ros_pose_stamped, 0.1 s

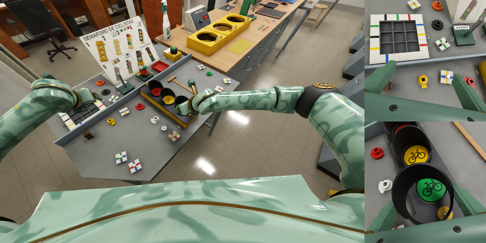R 492 -33 118, 56 34 -76, 51 -86 -1, 87. L 478 385 190, 58 28 -77, 44 -90 0, 99. Base. Camera 107 -4 591, 53 -3 -85, -6 -100 0
right_pose: {position: {x: 0.4922, y: -0.0329, z: 0.1182}, orientation: {x: -0.904, y: -0.247, z: -0.336, w: 0.099}}
right_gripper: {position: 0.0871}
left_pose: {position: {x: 0.4783, y: 0.3850, z: 0.1899}, orientation: {x: -0.916, y: -0.211, z: -0.333, w: 0.076}}
left_gripper: {position: 0.0992}
base: {forward: 0.0000, left: 0.0000, turn_left: 0.000}

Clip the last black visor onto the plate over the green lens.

right_pose: {position: {x: 0.4924, y: -0.0332, z: 0.1183}, orientation: {x: -0.904, y: -0.246, z: -0.335, w: 0.099}}
right_gripper: {position: 0.0772}
left_pose: {position: {x: 0.4788, y: 0.3859, z: 0.1894}, orientation: {x: -0.916, y: -0.211, z: -0.333, w: 0.076}}
base: {forward: 0.0001, left: -0.0001, turn_left: 0.000}
